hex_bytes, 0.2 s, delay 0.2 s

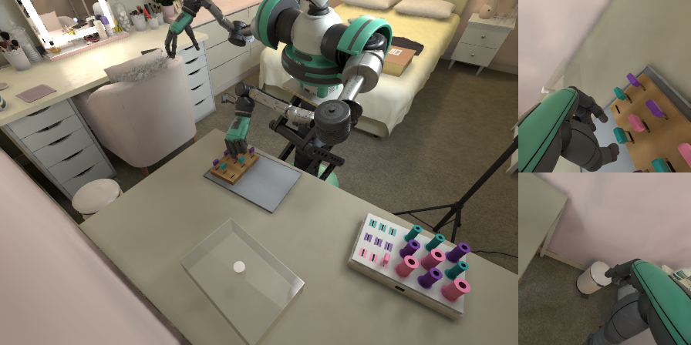R -316 413 1091, 0 100 0, -78 0 -63, 96, tips 15 -12 123, 21 106 124, 4 106 125, -13 107 122, -28 104 102. L -79 626 688, 21 97 -14, 56 -1 83, 21, tips 15 -22 124, 15 -72 125, 6 -43 74, -10 -40 66, -21 -39 60. Base. Camera 719, -1 73 69, 100 2 0

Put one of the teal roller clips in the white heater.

8008008008008008000008008008008008008008008008008008008008008008008287FA89E800800800C7C800800800800800800800800800800800800800800800800800800
